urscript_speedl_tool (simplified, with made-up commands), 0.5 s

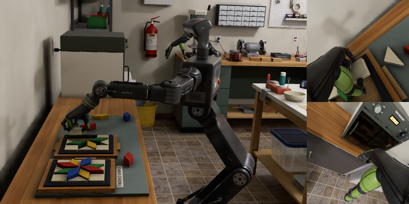R 160 354 2502, 1 100 0, -100 1 5, 96, tips 15 -12 123, 21 106 124, 4 106 125, -13 107 122, -28 104 102. L -308 561 1577, 1 100 0, 100 -1 7, 28, tips 16 -18 107, 17 -77 108, 6 -45 63, -10 -43 56, -22 -41 51. Base. Camera 615, 1 25 97, 100 -4 0

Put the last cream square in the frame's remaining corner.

right: speedl(in_tool([0.000, 0.000, 0.000, 0.00, 0.00, 0.00]), a=5)
right: rq_move(0)
right: set_thumb([0.000, 0.000, 0.000])
right: set_index([0.000, 0.000, 0.000])
right: set_middle([0.000, 0.000, 0.000])
right: set_ring([0.000, 0.000, 0.000])
right: set_little([0.000, 0.000, 0.000])
left: speedl(in_tool([-0.020, -0.012, 0.009, 0.01, 0.00, -0.05]), a=5)
left: rq_move(221)
left: set_thumb([0.000, 0.000, 0.000])
left: set_index([0.000, 0.000, 0.000])
left: set_middle([0.000, 0.000, 0.000])
left: set_ring([0.000, 0.000, 0.000])
left: set_little([0.000, 0.000, 0.000])
set_base([0.000, 0.000, 0.000])
